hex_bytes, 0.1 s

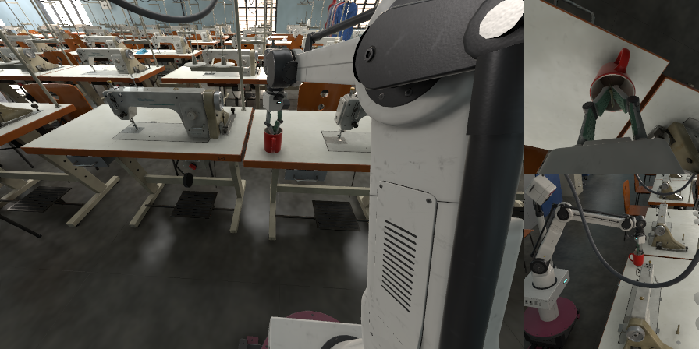R 48 364 667, 0 100 0, -88 0 -48, 3. Base. Camera 1214, 0 68 74, 100 0 0

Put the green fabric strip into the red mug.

800800800800800800FFF800800800
